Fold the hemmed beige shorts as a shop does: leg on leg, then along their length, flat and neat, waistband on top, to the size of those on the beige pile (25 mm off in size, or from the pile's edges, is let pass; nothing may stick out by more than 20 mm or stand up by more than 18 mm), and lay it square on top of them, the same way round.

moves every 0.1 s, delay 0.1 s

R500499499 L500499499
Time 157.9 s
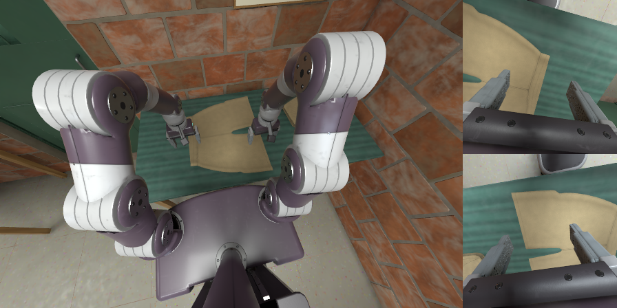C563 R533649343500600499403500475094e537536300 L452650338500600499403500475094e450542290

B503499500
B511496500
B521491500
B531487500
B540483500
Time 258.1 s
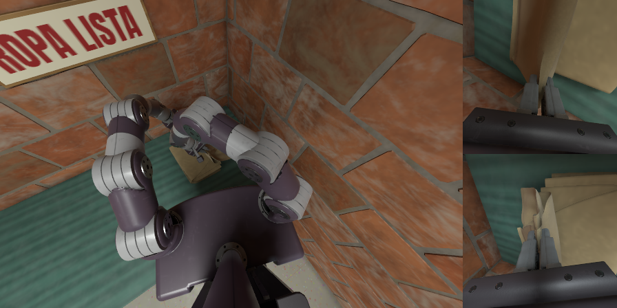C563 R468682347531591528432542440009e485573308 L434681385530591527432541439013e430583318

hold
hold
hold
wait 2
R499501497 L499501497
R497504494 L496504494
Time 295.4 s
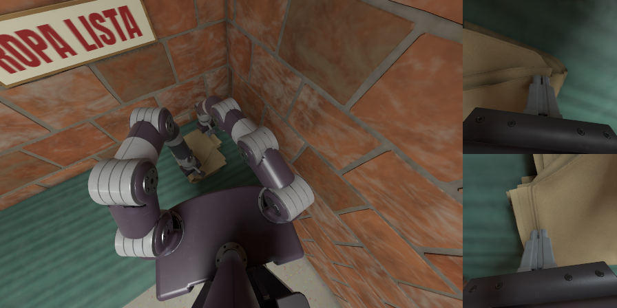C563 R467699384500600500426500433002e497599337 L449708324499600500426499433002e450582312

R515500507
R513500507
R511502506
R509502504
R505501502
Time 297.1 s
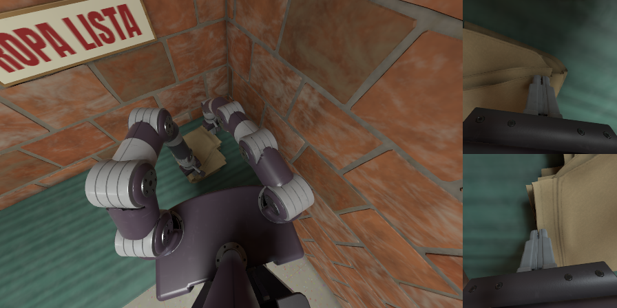C563 R472705390500600500426500433002e501607341 L449707324499600500426499433002e450581310

R501506501
R502505501
R503505501
R503504501
R503505501
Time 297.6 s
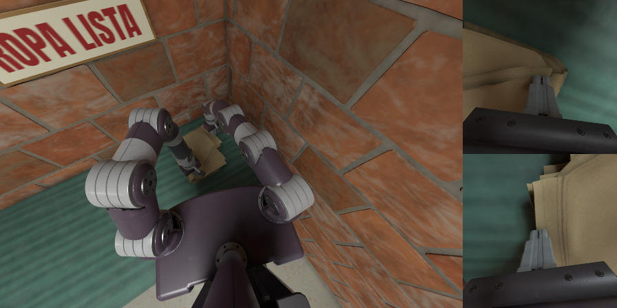C563 R473708391500600500426500433002e501611341 L449707324499600500426499433002e450581310

R502505500
R502504500
R502504500
hold
R501503499
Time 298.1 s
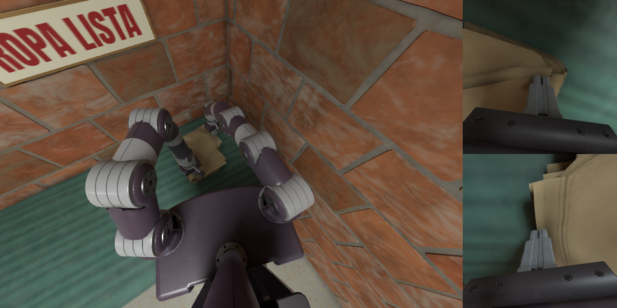C563 R474710392500600500426500433002e502613342 L449707324499600500426500433002e450581311

hold
hold
L501492500
L501483501
L501482502
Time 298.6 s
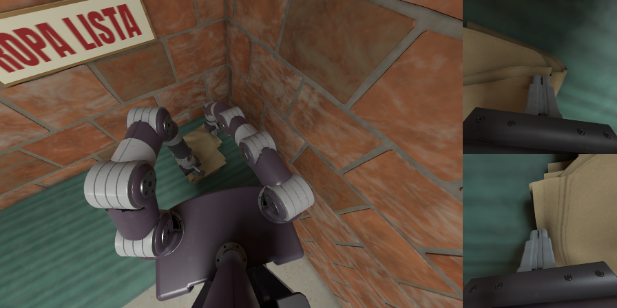C563 R474711392500600500426500433002e502613341 L449705324499600500426500433001e450580310

L500484503
L497487506
L494490510
L491493515
L489494518
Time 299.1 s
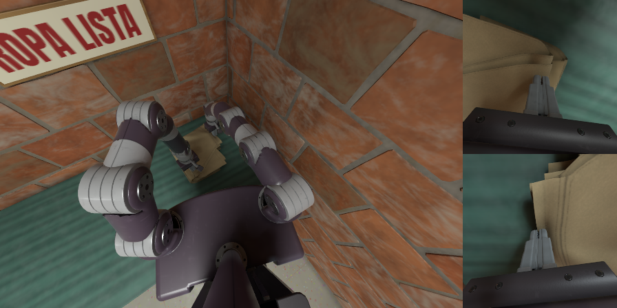C563 R474711392500600500426500433002e501613341 L448698327500600500426500433001e448573308

L488496517
L488499516
L488502516
L488505516
L491507511
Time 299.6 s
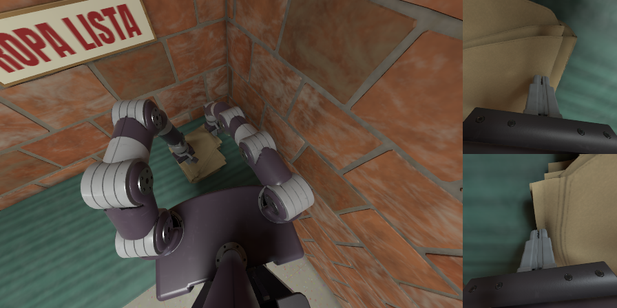C563 R474711392500600500426500433002e502613341 L441697337500600500425500433001e444575310

L494508507
L496508502
L496508498
L496508497
L495509496
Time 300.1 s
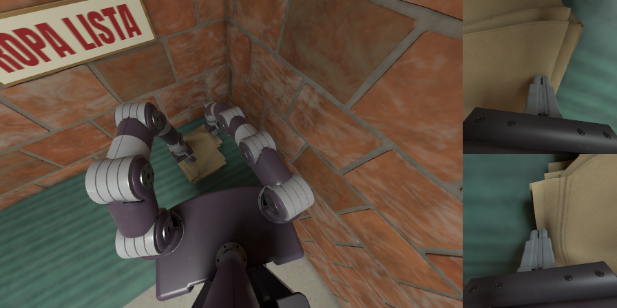C563 R474711391500600500426500433002e502613341 L438702339500600500425500433001e441580313

L496508496
L497508497
L498507498
L499506498
L500505498
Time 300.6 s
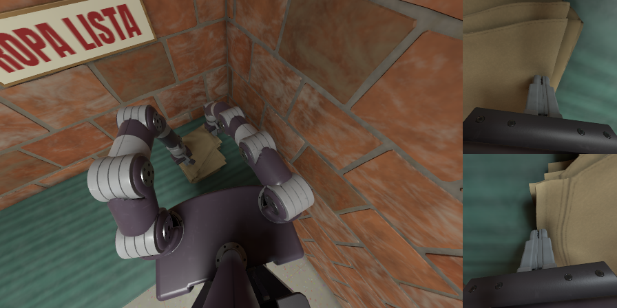C563 R474711392500600500426500433002e502613341 L436706338500600500426500433001e440583314

hold
hold
hold
hold
R501497498 L501497499
R501492498 L501492499
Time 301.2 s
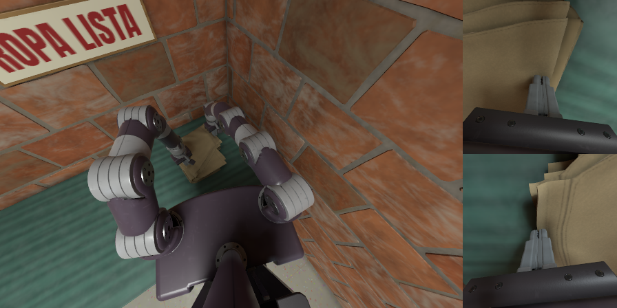C563 R474711392500600500426500433002e501614341 L436707339499600500425500433002e440584314

R501487499 L500487500
R502484498 L499484501
R503483496 L496483504
R504484494 L493485507
R506485489 L487487515
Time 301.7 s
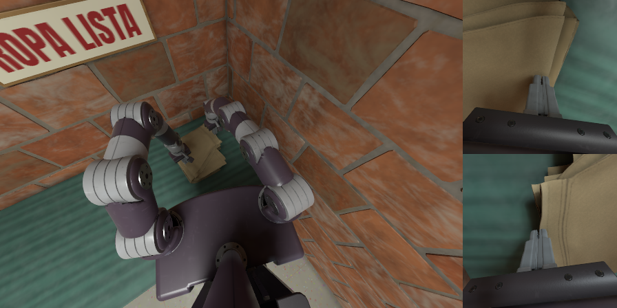C563 R474704391500600501426500433002e502606341 L435700339500600500425500433001e439578312

R509487485 L482490521
R510492483 L481493523
R509496483 L483497520
R508498483 L487499517
R507499484 L488500514
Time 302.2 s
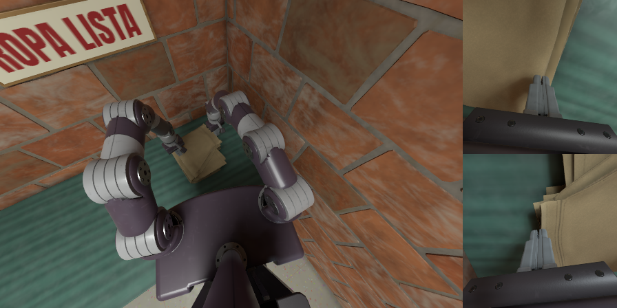C563 R479699384500600501426500433002e503593339 L427696349500600500426500433001e434579314

R506499487 L491500511
R505499490 L493500508
R503500493 L496500505
hold
R501499499
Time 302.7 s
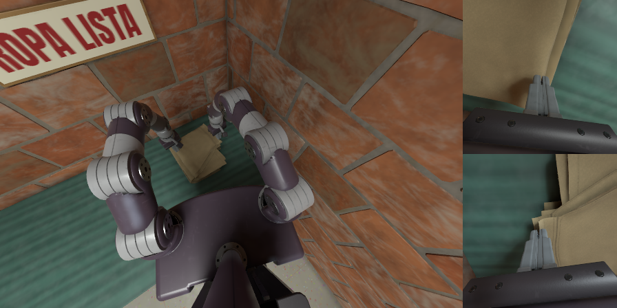C563 R481699378500600500426500433002e504589337 L422697355500600500426500433001e432582315

hold
hold
hold
R498499495497500503507 L501501499
R495499491495500506513 L502503500
R495500490494500507500 L502504500
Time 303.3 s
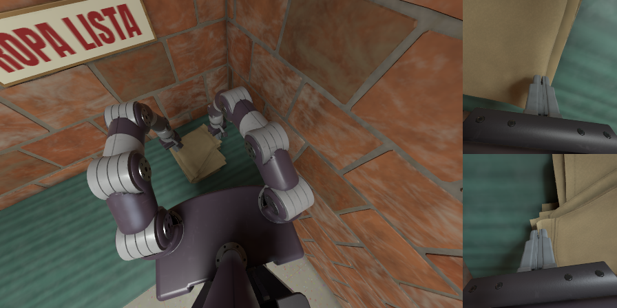C563 R481699377497600497426496433002e504589337 L422697355500600500426500433001e432582316

R495500490494500507520 L501504500
R495500491494500507500 L501503499
R496500492494500506506 L501503499
R498500493494500506500 L501504499
R498500495495500507500 L500504500
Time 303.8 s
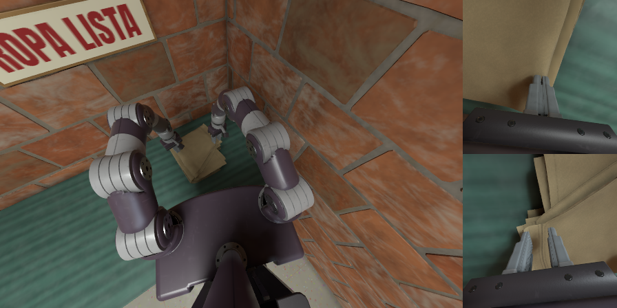C563 R478700372486598486427480435028e507590339 L422700356500600500426500433001e432585316

R499503497 L500503500
R501506498 L501503499
R501507499 L500503499
R501508499 L500503499
R501507500 L500503499
